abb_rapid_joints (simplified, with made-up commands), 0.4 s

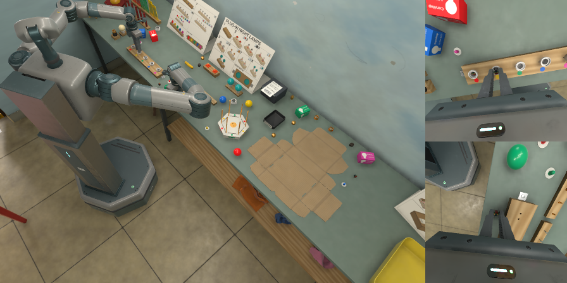R joints 69 88 -86 136 -103 79 -16, 358 -440 25, 0 0 -100, 91 -42 0, 15. L joints 93 8 -104 74 97 -78 33, 671 -15 61, 0 0 -100, -53 -85 0, 15. Torso joints 639. Base. Camera -629 -972 1364, 50 16 -85, 32 -95 1
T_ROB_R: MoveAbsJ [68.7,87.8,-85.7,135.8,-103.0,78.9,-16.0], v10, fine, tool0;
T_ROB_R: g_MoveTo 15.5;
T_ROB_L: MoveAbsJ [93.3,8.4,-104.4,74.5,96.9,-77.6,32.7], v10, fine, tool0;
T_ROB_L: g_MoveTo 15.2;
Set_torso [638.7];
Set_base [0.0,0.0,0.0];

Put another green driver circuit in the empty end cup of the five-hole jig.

T_ROB_R: MoveAbsJ [69.5,88.1,-84.7,136.3,-101.6,80.1,-16.2], v10, fine, tool0;
T_ROB_R: g_MoveTo 0.0;
T_ROB_L: g_MoveTo 0.0;
Set_base [0.0,0.1,0.0];
